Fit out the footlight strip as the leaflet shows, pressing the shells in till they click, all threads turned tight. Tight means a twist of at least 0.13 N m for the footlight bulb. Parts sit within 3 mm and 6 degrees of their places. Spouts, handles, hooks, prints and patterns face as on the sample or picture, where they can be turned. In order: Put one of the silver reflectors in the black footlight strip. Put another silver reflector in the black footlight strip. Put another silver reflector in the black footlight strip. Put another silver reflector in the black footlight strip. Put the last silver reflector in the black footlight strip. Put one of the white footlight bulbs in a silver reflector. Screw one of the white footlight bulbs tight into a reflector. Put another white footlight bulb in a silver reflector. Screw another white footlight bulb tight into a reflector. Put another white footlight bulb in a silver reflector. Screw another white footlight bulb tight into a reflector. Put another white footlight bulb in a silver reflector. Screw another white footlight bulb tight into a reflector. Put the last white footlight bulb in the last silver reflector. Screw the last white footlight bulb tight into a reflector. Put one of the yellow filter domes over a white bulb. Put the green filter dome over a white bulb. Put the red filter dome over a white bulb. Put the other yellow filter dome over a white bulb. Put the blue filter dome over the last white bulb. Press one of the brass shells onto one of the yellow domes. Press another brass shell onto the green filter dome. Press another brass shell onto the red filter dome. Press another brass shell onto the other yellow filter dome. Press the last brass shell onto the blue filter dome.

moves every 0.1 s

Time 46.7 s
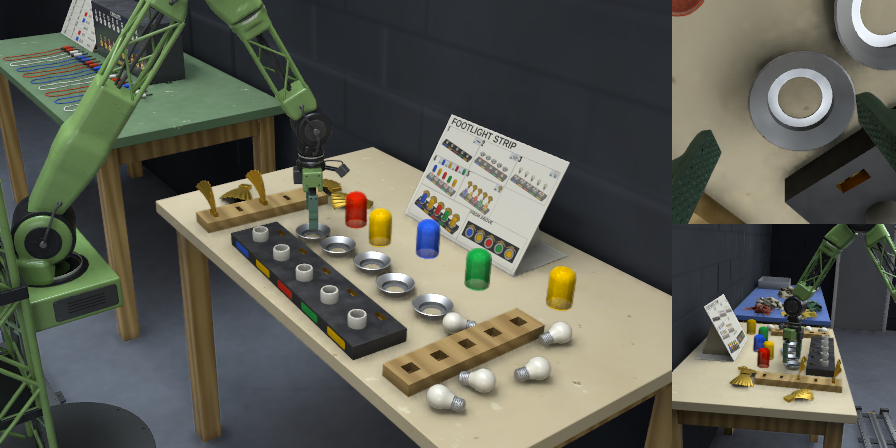C527 R485735715500600500509500400104e423576696

R501506496
R500502498500501500500
R500500499
hold
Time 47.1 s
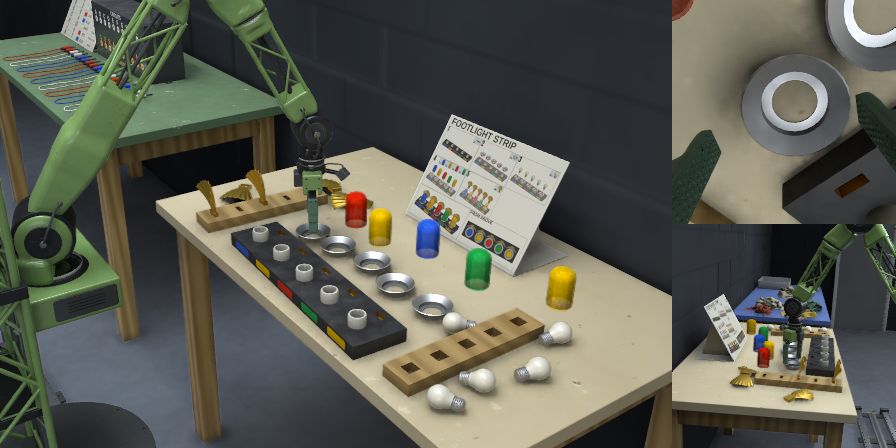C527 R485737713500600500506500400104e424577696

hold
hold
R501506496
R501511492500499500500
R501515493
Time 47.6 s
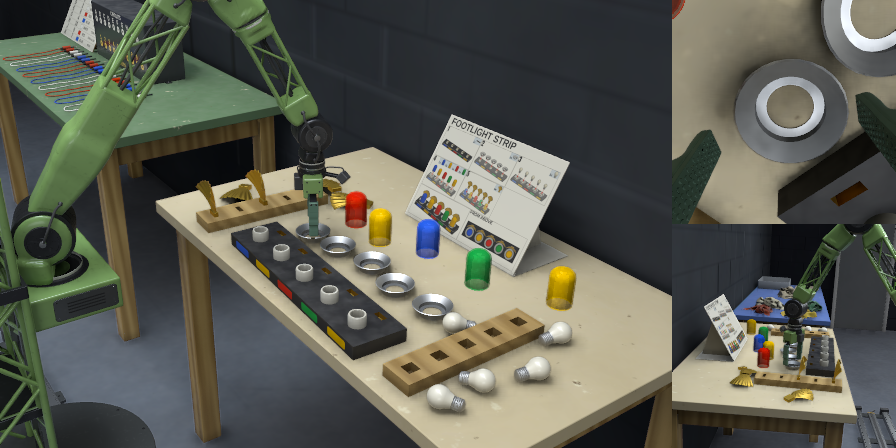C527 R486740712500600500507500400104e426578695

R500516498
R500514500
R500510500
R500504500
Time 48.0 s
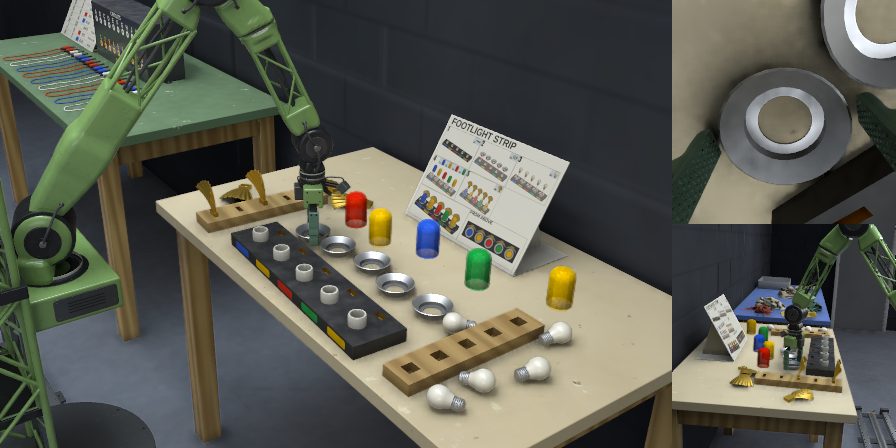C527 R485745711500600500507500400104e430581696

hold
hold
R500500500500500500480
hold
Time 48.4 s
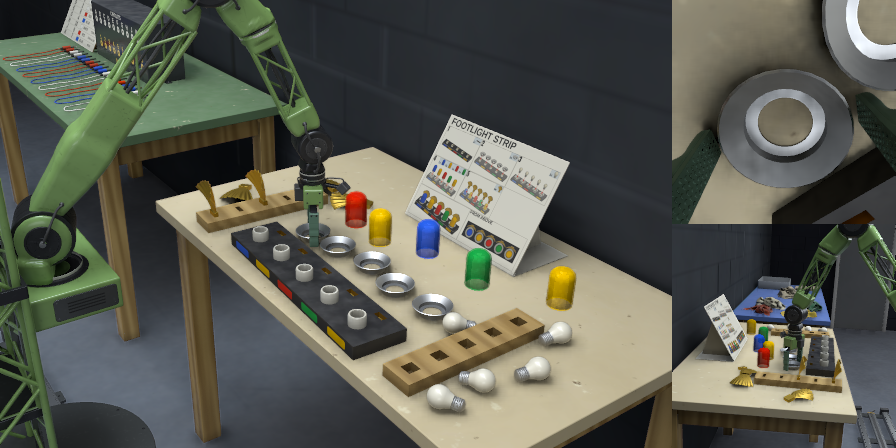C527 R485746711500600500507500400102e431582696

hold
hold
hold
hold
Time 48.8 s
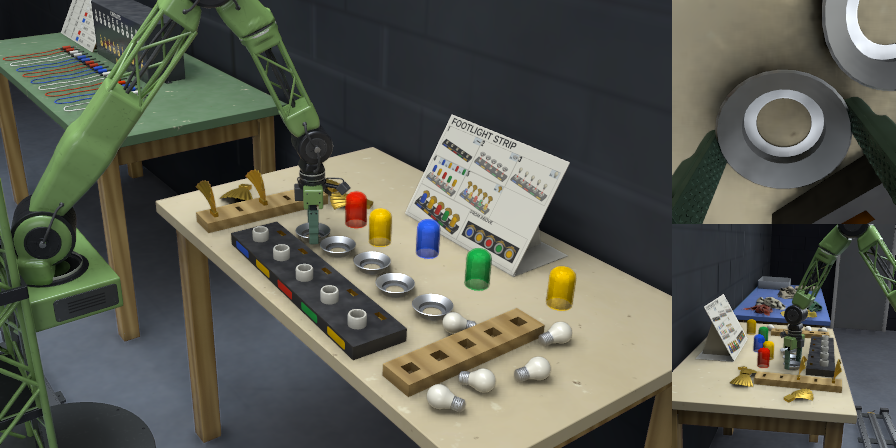C527 R485746711500600500507500400087e431582696

R500487500
R500473500
R500458500
R500453500
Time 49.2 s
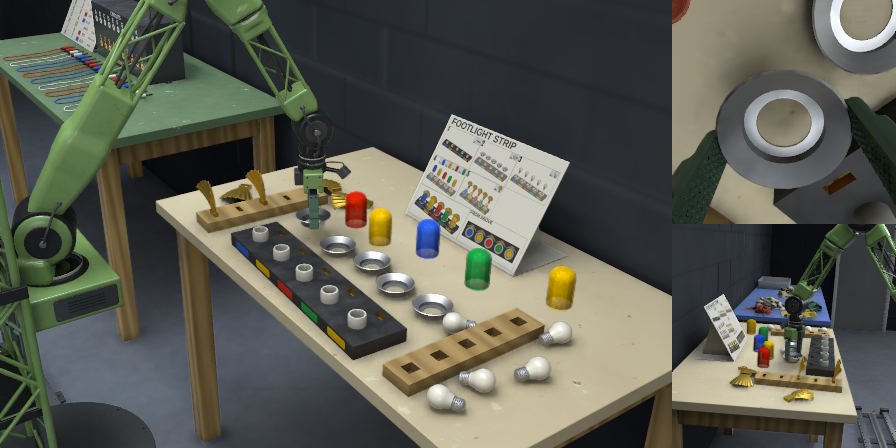C527 R486732711500600500507500400087e423576694

R499458500
R500471500
R501486500500500501500
hold
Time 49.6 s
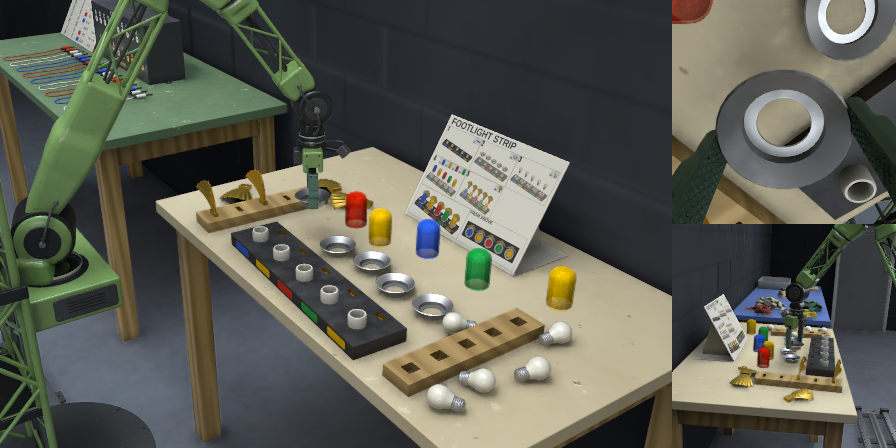C527 R485721711500600500507500400087e413570692

hold
hold
hold
B500502494
B500505484
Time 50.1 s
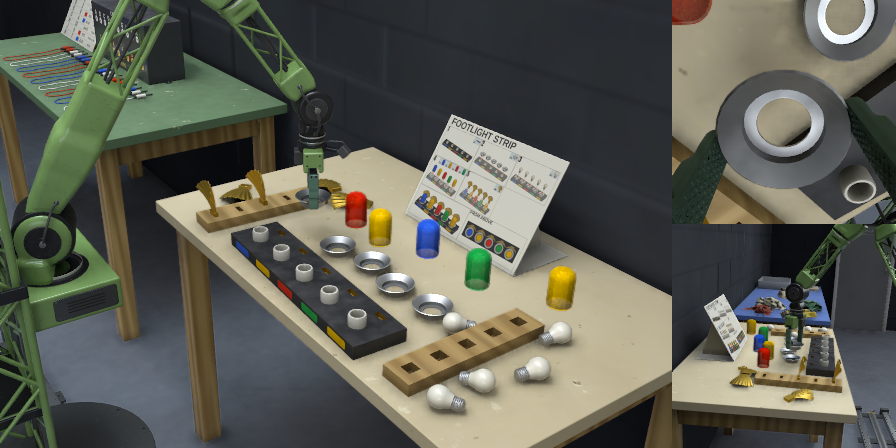C527 R486721710500600500506500400087e413570691

B500508473
B500511463
B499514453
B498517444
